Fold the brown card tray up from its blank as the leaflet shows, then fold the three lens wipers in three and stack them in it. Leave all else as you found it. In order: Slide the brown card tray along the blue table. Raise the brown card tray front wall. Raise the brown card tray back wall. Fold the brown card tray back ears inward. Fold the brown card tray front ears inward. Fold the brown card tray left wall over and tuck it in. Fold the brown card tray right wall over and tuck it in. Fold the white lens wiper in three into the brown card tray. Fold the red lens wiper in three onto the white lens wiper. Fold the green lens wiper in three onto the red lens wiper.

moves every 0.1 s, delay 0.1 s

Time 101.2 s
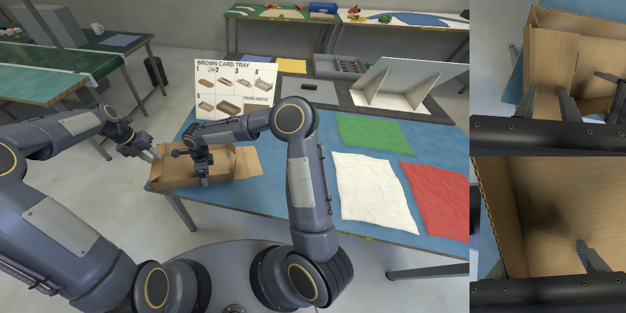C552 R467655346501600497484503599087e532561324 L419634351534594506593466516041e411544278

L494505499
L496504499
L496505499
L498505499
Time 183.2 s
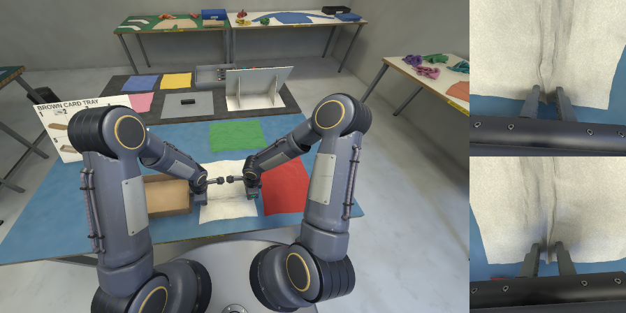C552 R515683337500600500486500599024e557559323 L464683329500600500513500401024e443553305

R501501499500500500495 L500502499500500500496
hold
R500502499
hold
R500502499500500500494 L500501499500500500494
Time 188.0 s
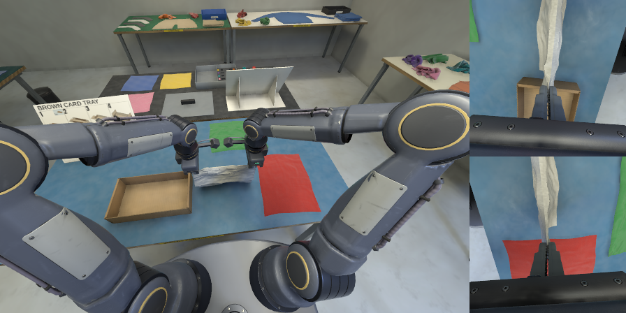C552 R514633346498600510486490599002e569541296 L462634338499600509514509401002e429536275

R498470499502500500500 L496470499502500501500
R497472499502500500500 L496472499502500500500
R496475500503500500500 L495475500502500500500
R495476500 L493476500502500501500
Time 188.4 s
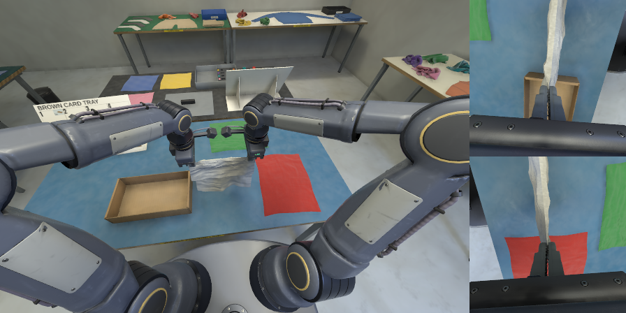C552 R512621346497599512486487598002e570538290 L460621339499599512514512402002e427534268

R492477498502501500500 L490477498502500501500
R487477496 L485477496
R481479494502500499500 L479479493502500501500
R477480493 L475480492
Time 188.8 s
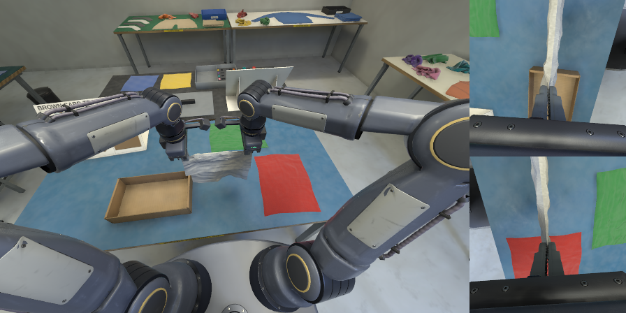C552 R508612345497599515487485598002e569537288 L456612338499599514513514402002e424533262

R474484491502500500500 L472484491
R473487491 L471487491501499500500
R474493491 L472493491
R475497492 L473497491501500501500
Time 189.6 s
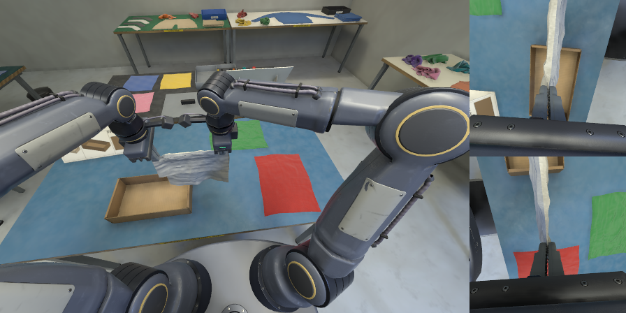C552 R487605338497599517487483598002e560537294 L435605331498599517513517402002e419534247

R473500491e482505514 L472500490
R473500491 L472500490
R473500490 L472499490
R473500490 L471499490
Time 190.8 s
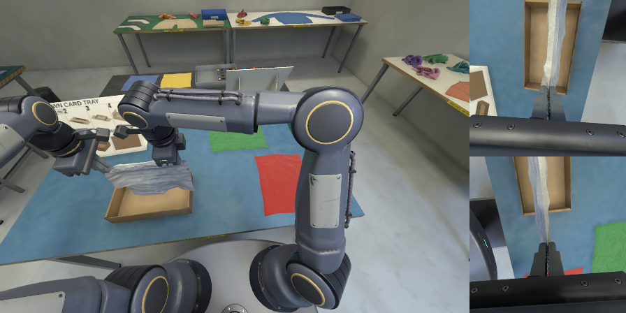C552 R453605327497599517487483598002e533542304 L401605320499599517513517402002e419535235

R474503493 L472503492
R474504493 L473503493
R477504494 L476503494
R481504495 L480503495
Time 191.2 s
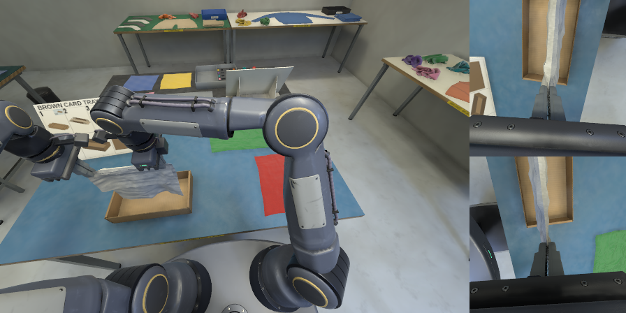C552 R442606324497599517487483598002e523546304 L390607317499599517514517402002e419534235

R486504496 L485502496
R491503497 L489501497
R496501498
hold
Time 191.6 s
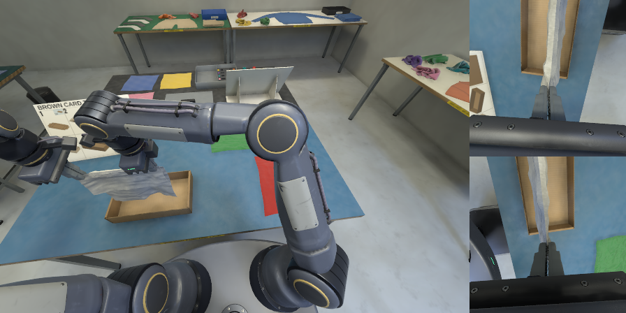C552 R436607323497599517487483598002e516548304 L384608316499599517513517402002e419534237

R502501500 L500499500
hold
hold
hold
R502501500
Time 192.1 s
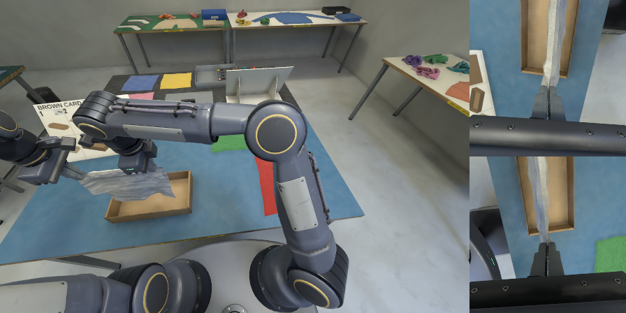C552 R436607323497599517487483598002e516548304 L383608316498599517513517402002e419534237

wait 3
R502504499501500499500 L501502499
R502508499 L502505498
R502512498 L502510497
R502515497e499504505 L503512497
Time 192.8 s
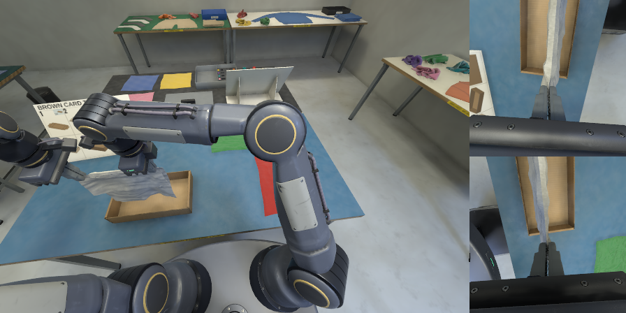C552 R436608323497598517486482597002e515548304 L384609315498599517513517402002e419534237

R502516497 L503514497
R502517497 L502514498
R502516498 L502515498500500501500
R502516498501501499500 L502515499
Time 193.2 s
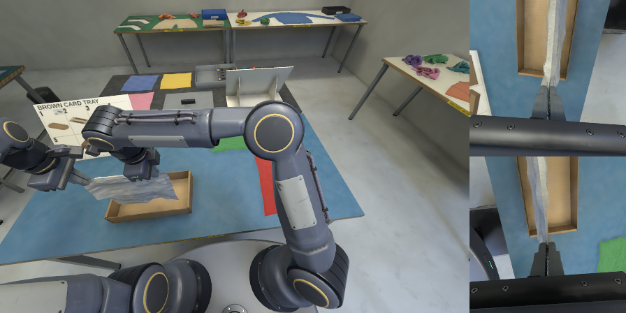C552 R436614322497598517486482598002e515549305 L384615314498599517513517402002e419534237

R501515499 L501514499
R501515499500500500500 L501514499
R501516499 L501515499
R502515499 L501514499
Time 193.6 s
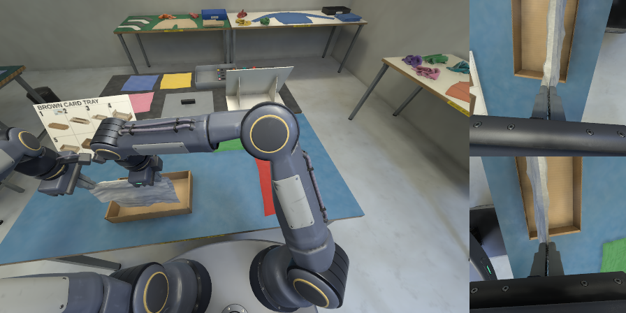C552 R436621322498598518487482597002e514551306 L384621314497599517513517402002e419534240

R501514500 L501513500
R501514502 L501513502
R501514505 L500513505
R501514507 L500513507
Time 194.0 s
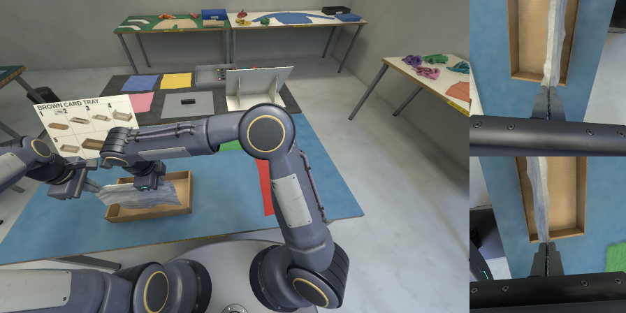C552 R436627322498598518487482598002e513552307 L384627315497599517513517402002e418534243

R500512508 L500511508
R500512508 L500511508
R500511509 L499510509
R500510510 L499510509
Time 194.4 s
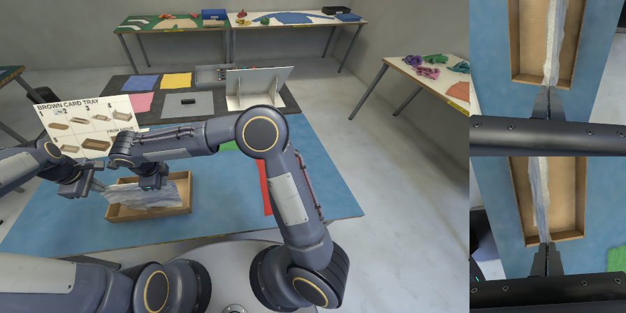C552 R435633325498598518487482598002e512554309 L384633318497599517513517402002e417534249

R500508510 L499508509
R501507509 L500506508
R501505507 L500504507
R501503505 L500502505
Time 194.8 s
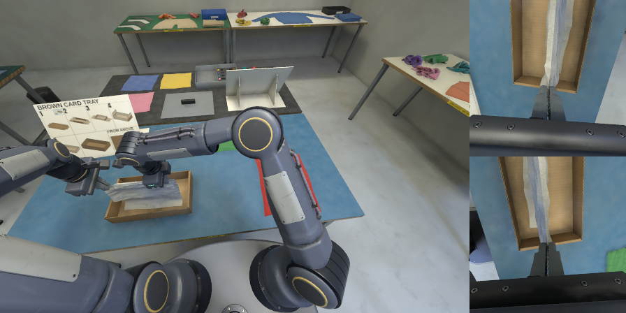C552 R435637329498598518487482598002e511557311 L383637322497599517513517402002e416535255

hold
hold
L501499499
hold
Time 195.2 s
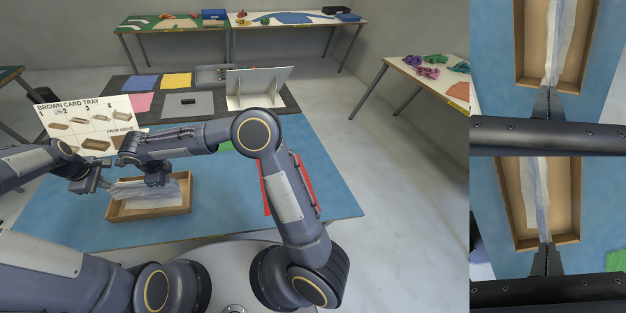C552 R435638331498598518487482598002e511558312 L383638324498599517513517402002e416536257

hold
hold
hold
hold
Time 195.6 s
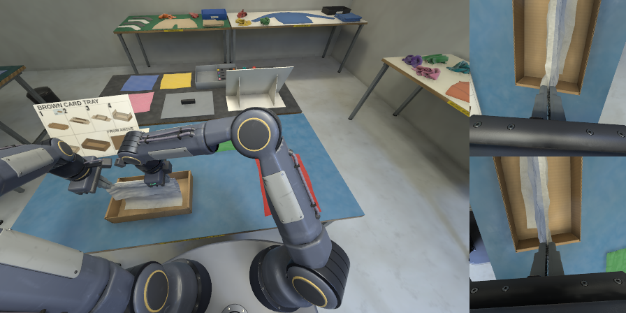C552 R435638331498598518487482598002e511558312 L383638324497599517513517402002e416536257

hold
hold
hold
hold
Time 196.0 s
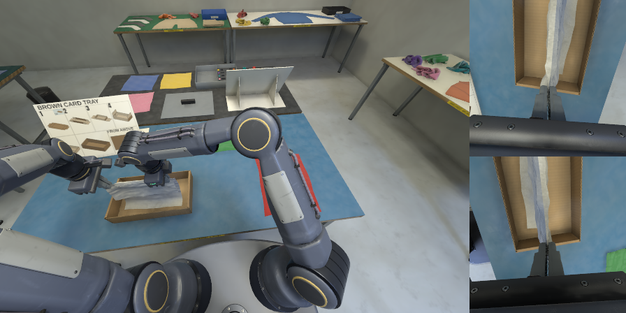C552 R435638331498598518487482598002e511558312 L383638324497599517513517402002e416536257

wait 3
R501502502 L500501501
R501504504 L500504504
R500507508 L500507508
R500509510 L499509510
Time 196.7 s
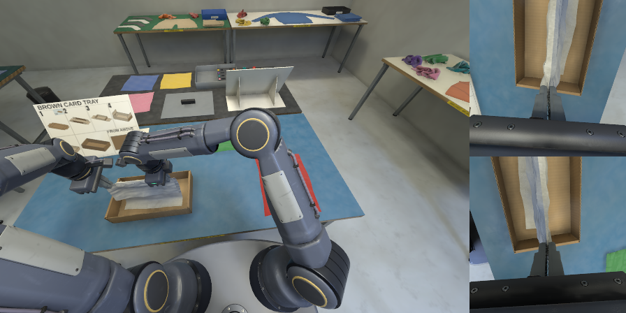C552 R435639332498598518487482598002e510558312 L383639325498599517513517402002e416536258

R500510511 L499510511
R500510511 L499510511
R500510512 L500509511
R500510512 L499509511e500505518
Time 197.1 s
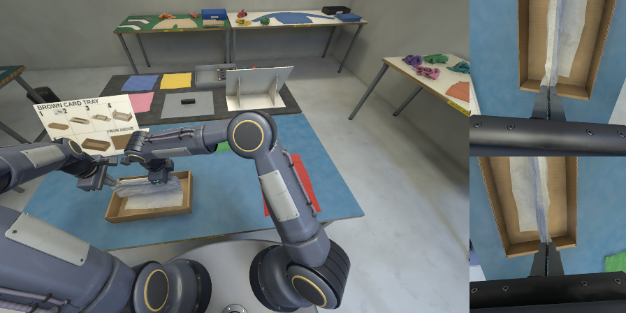C552 R434644337498598517487482598002e509561314 L382643330497599517514517402002e414538264

R500509512 L499509511
R500509511 L499509511
R500509511 L499509511
R500509511 L499509511
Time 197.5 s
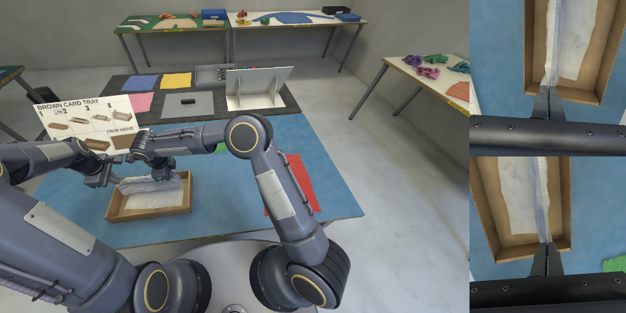C552 R433648342498598518487482598002e508565316 L381648335498599517513517402002e414540271

R500509512501500500500e497511507 L499509512501500500500
R500509512e497511507 L499509512502500500500
R500509512501500500500e496511506 L499508512
R500508512502500500500 L499508512501500501500
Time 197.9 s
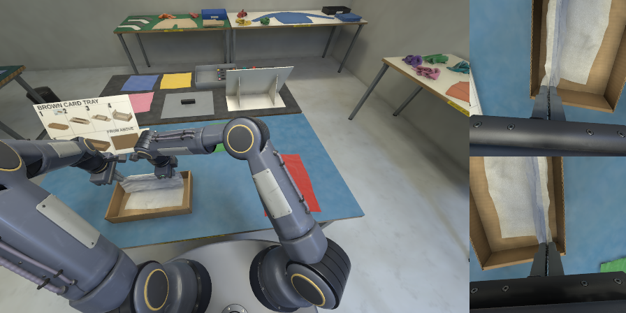C552 R433652347498598518487482597002e506569319 L381652340498598518513518403002e412543277

R501508511 L499507510501500501500
R501506509502500500500 L499506509502500501500
R501505507 L500504506
R501503504 L500503504
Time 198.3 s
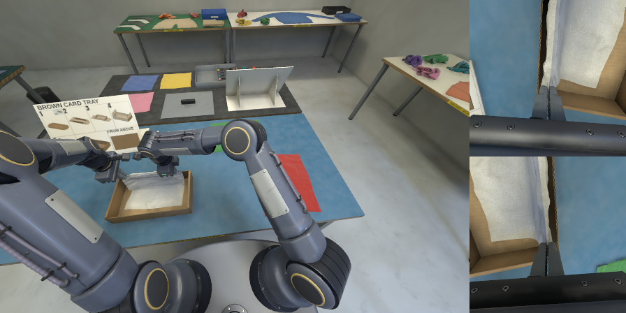C552 R432656352498598520487480597002e505572320 L380655344497598520513520403002e411545281

R501501502501500500500
hold
L500499499501500500500
hold
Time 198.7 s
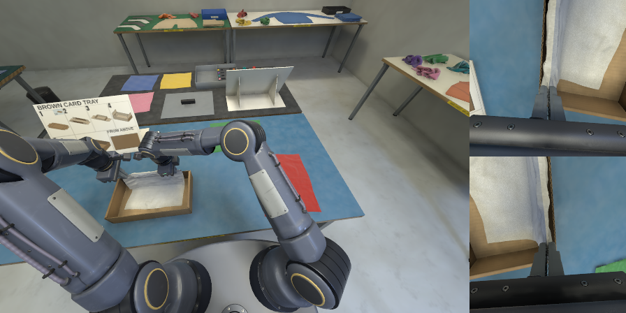C552 R432656353498598521487479597002e505573320 L380656345497598520513520403002e411546282

hold
hold
R503502494501500500500 L502500493501499501500
R503504487502500500500 L502502487502499501500
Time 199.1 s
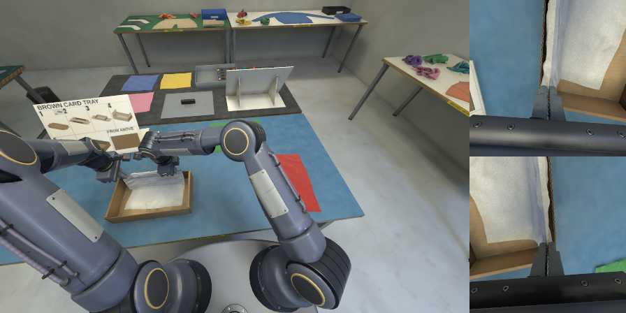C552 R432656353498598521487479597002e505573320 L380656345497598521513521403002e411546282

R504505481503500500500 L503504481503500501500
R504506479 L503506479
R504508479502500500500 L503508479502500501500
R504510480502500500500 L503510480502500501500
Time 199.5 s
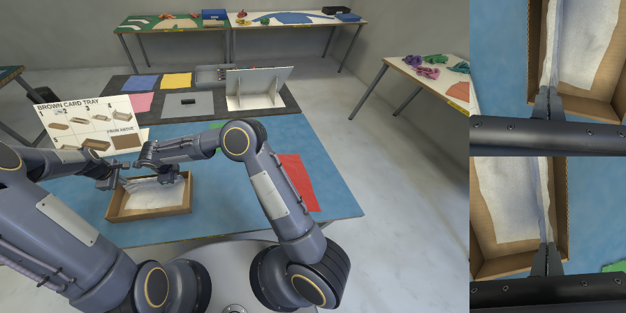C552 R433659345497597524487476596002e505570318 L381659338496597524513524404002e410544278

R504513481502500500500 L503512481502500500500
R504514483 L503514483
R504514486 L502514485
R503513488 L502513488
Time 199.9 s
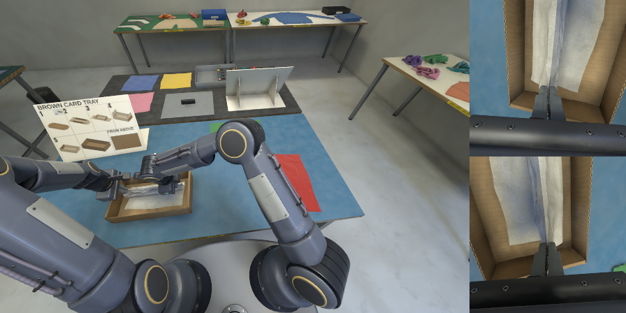C552 R434665338497596526487473595002e503568316 L382664331497597526514526404002e408544275

R502510491 L502509490
R502506493 L501506493
R502503496
hold
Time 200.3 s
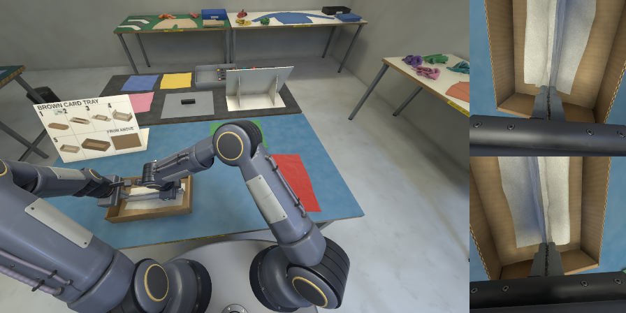C552 R434669335497596526487474596002e501568315 L382668328496597526513526404002e406546275

L501499499
hold
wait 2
R502500498 L501500497
R502502495 L501502495
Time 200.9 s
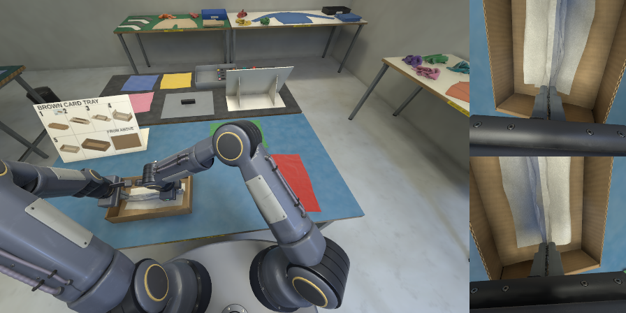C552 R434669335497596526487474596002e501569315 L382668327496597526513526404002e406546275

R502505492 L501505493
R502507491 L501507491
R503508491 L502508490
R503508491 L502508490
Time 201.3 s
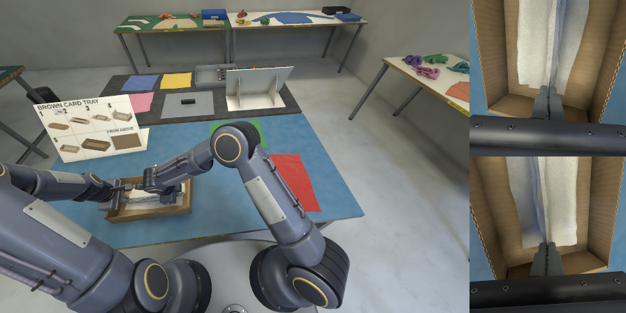C552 R435671332497596526487474596002e500569314 L383671325497597526513526404002e405546275

R503509490 L502508491
R502509491e497505501 L501508491
R502509492 L501509491
R503509492 L502509492
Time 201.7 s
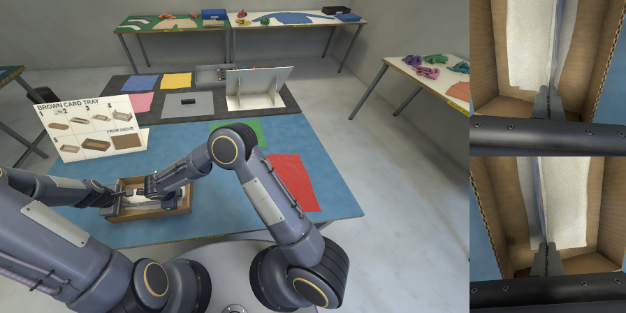C552 R435675329497596526487474596002e499569313 L383675321497597526514526404002e402548275

R503510492 L501509493
R502510493 L501509493
R502508495 L501508494
R502506496500500500518 L501506496500500501518
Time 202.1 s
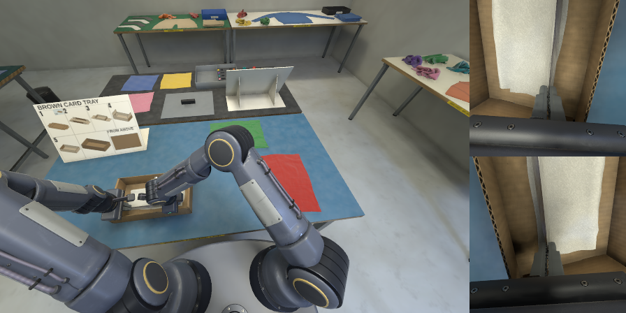C552 R436679326497596526487474596002e497571313 L384679318497597526513526404002e400550275

L501503498
R502502499
L500499499500500500500
hold
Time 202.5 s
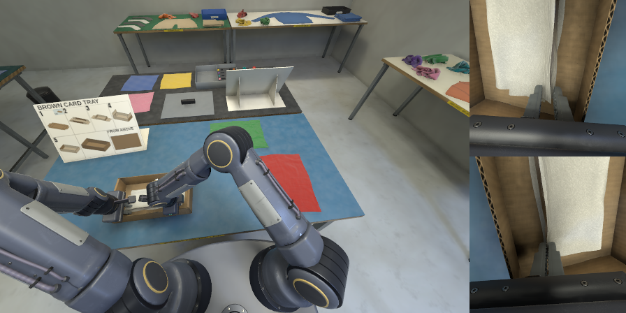C552 R436681325497596526487474596007e496572313 L384680318496597525513526404020e399551276

hold
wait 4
L502499500
hold
hold
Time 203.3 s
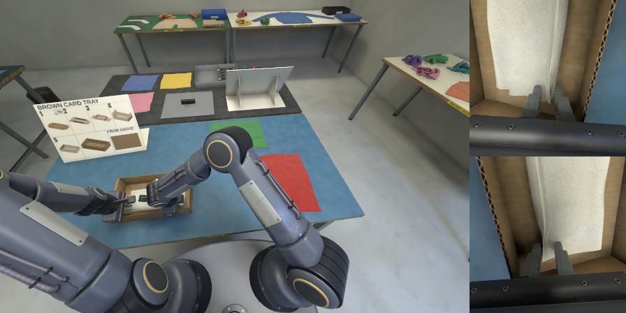C552 R436681325497596526487474596020e496572313 L384680318496597525513526404020e399551276

L501499499
hold
R502498499 L501497499
R501492499 L501491499
R501483500499500500500 L501483499499500500500
R501473500498500500500 L501473500498500500500
